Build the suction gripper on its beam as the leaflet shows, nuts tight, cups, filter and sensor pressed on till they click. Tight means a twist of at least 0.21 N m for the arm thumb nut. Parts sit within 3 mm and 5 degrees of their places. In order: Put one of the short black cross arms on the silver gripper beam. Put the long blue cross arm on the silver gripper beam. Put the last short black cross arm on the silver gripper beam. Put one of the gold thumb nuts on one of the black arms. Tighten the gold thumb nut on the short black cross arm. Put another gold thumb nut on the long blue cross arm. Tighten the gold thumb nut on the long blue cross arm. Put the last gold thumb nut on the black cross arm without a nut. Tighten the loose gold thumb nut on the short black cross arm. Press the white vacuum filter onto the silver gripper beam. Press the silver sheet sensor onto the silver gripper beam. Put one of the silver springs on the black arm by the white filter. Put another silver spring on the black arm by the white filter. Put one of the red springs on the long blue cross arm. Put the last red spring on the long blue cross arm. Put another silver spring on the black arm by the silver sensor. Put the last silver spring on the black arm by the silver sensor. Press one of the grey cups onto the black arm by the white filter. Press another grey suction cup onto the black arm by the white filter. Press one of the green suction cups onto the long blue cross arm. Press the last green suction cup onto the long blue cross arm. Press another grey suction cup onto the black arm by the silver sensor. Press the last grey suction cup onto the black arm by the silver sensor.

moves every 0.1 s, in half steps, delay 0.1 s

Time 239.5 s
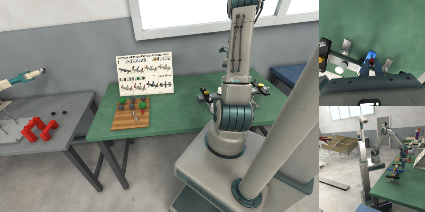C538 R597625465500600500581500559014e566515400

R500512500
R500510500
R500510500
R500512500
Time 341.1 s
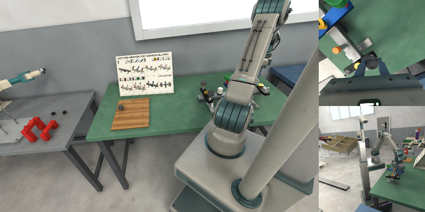C538 R640626462500600500541500591034e591525402

R500516500
R500520500
R500500500500500500500
hold
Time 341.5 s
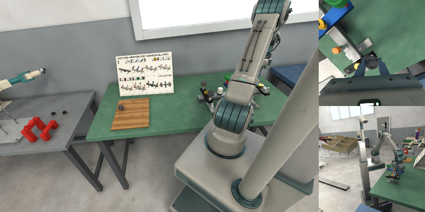C538 R640626462500600500541500591034e592525402

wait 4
R500498500
hold
R500496500
hold
hold
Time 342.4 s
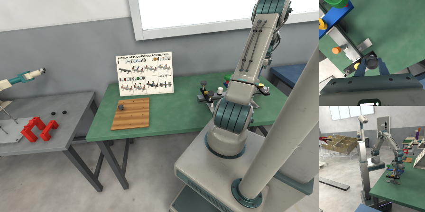C538 R640626462500600500541500591034e592525402

R500500500
hold
hold
hold
R500500500500500500516
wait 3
